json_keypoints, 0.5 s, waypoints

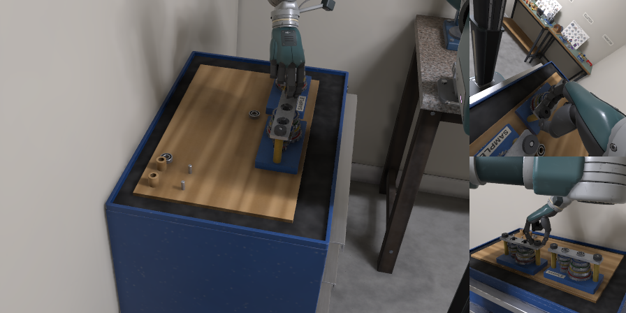R 421 -203 123, -1 2 -100, -29 96 2, 28, tips 15 26 124, 24 68 125, 6 68 125, -10 41 62, -22 40 57. Base. Camera 334 950 831, 14 -77 -62, -98 -21 3
{"arm": {"points": [422.2, -205.5, 243.4, 428.4, -225.6, 122.9, 414.3, -180.1, 124.0], "thumb": [14.7, 25.6, 124.1], "index": [23.8, 68.0, 125.1], "middle": [6.0, 68.4, 125.2], "ring": [-9.8, 41.4, 62.0], "little": [-21.7, 40.0, 57.4]}, "base": [0.0, 0.0, 0.000]}

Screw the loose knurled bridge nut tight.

{"arm": {"points": [425.6, -201.7, 245.2, 445.7, -206.0, 124.5, 398.8, -197.8, 125.9], "thumb": [14.8, 25.4, 124.1], "index": [23.8, 67.9, 125.1], "middle": [6.0, 68.4, 125.1], "ring": [-9.8, 40.4, 64.9], "little": [-21.8, 40.2, 58.9]}}
